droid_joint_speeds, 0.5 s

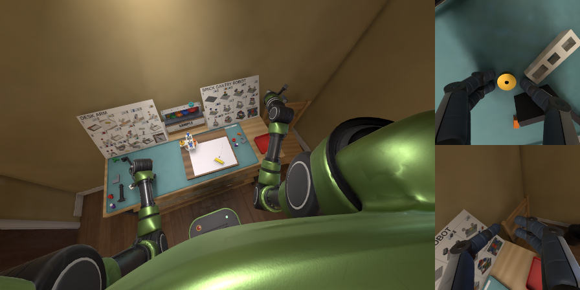R joints 30 3 122 20 -50 98, 566 -531 347, 51 -73 -45, -85 -49 -17, 24, tips 0 -21 146, 12 20 147, -12 20 146. L joints 1 -2 94 -35 -72 -116, 488 290 22, 0 0 -100, 50 87 0, 41, tips 0 30 146, 12 -28 147, -12 -28 147. Torso joints 762. Base. Camera 95 -23 891, 47 -16 -87, -33 -94 0

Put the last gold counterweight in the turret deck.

[0.00, 0.00, 0.00, 0.00, 0.00, 0.00, 0.81, 0.000, 0.000, 0.000, 0.000, 0.000, 0.000, 0.000, 0.000, 0.000, 0.00, 0.00, 0.00, 0.00, 0.00, 0.00, 0.76, 0.000, -0.011, 0.000, 0.000, 0.010, 0.000, 0.000, 0.013, 0.000, 0.000, 0.000, 0.000, 0.000]
